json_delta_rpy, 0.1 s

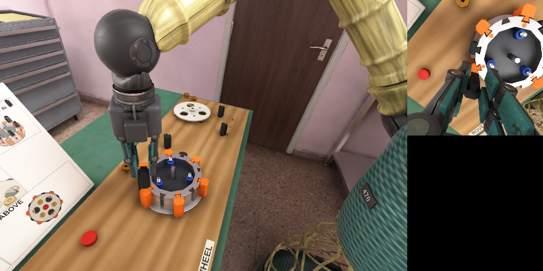R 698 137 157, 0 0 -100, -87 -49 0, 22. Camera 518 389 463, 18 -78 -60, -95 -30 10

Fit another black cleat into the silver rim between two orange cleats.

{"arm": {"position": {"x": -11.4, "y": -0.3, "z": -4.7}, "rotation": {"roll": -0.1, "pitch": 0.0, "yaw": -6.8}, "grip": 0.00}}
